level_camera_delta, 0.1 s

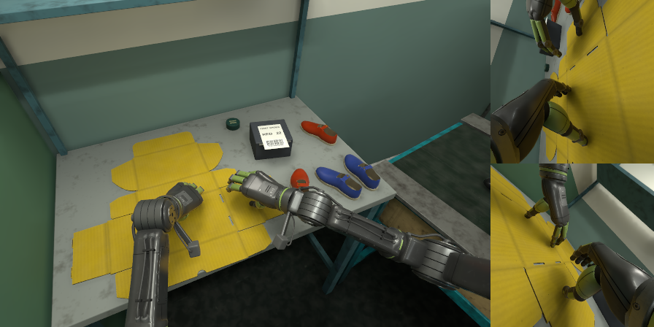R -4 622 490, -37 81 46, -76 -55 35, 59, tips 10 13 124, 21 87 125, 4 87 125, -12 88 122, -27 86 110. L -164 644 455, -35 88 32, -63 3 -77, 96, tips 12 11 123, 19 -107 124, 4 -106 125, -13 -107 122, -28 -104 102. Base. Camera 657, 0 71 71, 100 -1 0

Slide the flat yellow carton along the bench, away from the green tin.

R501505463499500500511t508488500m500499500r500500500l500503499 L500504467499503500500t505502500i503502501 B500500500
